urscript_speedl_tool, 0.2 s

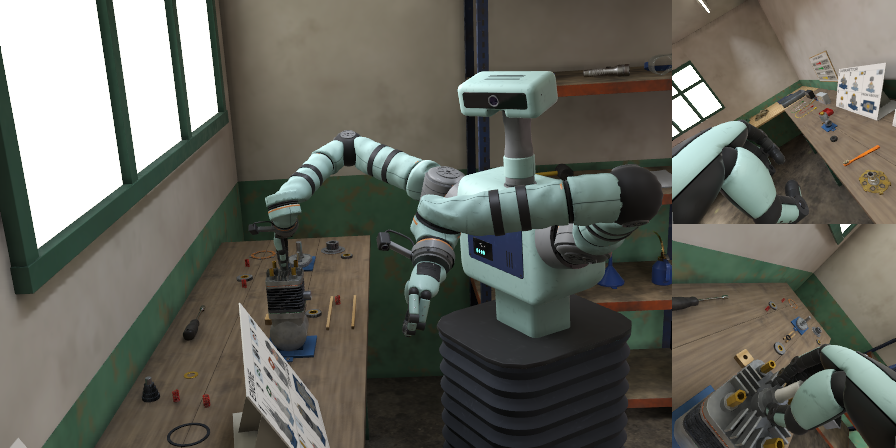R -177 645 1881, 0 100 0, -8 -1 100, 14, tips 12 28 103, 20 55 105, 5 55 105. L 70 473 1021, -31 91 -28, 0 30 95, 13, tips 14 -21 91, 14 -57 91, 6 -36 62. Base. Camera 886, -2 28 96, 100 7 0

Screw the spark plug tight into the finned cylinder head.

speedl(in_tool([0.004, -0.001, 0.003, 0.00, -0.03, 2.06]), a=5) # right
rq_move(254) # right
set_thumb([0.001, 0.006, 0.000]) # right
set_index([0.000, 0.000, 0.000]) # right
set_middle([0.001, -0.005, -0.003]) # right
speedl(in_tool([0.000, 0.000, 0.000, 0.00, 0.00, 0.00]), a=5) # left
rq_move(214) # left
set_thumb([0.000, 0.000, 0.000]) # left
set_index([0.000, 0.000, 0.000]) # left
set_middle([0.000, 0.000, 0.000]) # left
set_base([0.000, 0.000, 0.00])
